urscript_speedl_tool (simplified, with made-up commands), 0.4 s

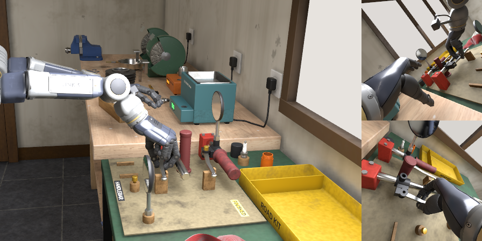R -30 477 1050, 4 100 6, 100 -3 -8, 6, tips 15 36 124, 24 56 125, 6 58 125, -10 43 56, -22 42 51. L -97 419 1272, 62 71 -35, -62 71 35, 96, tips 15 12 123, 21 -106 124, 4 -106 125, -13 -107 122, -28 -104 102. Base. Camera 544, 1 32 95, 100 -4 0

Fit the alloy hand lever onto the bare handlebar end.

right: speedl(in_tool([0.004, 0.005, -0.007, 0.00, 0.00, 0.01]), a=5)
right: rq_move(240)
right: set_thumb([-0.002, -0.031, 0.010])
right: set_index([0.002, 0.016, 0.005])
right: set_middle([0.001, 0.012, 0.005])
right: set_ring([0.000, 0.000, 0.000])
right: set_little([0.000, 0.000, 0.000])
left: speedl(in_tool([0.000, 0.000, 0.000, 0.00, 0.00, 0.00]), a=5)
left: rq_move(0)
left: set_thumb([0.000, 0.000, 0.000])
left: set_index([0.000, 0.000, 0.000])
left: set_middle([0.000, 0.000, 0.000])
left: set_ring([0.000, 0.000, 0.000])
left: set_little([0.000, 0.000, 0.000])
set_base([0.000, 0.000, 0.000])
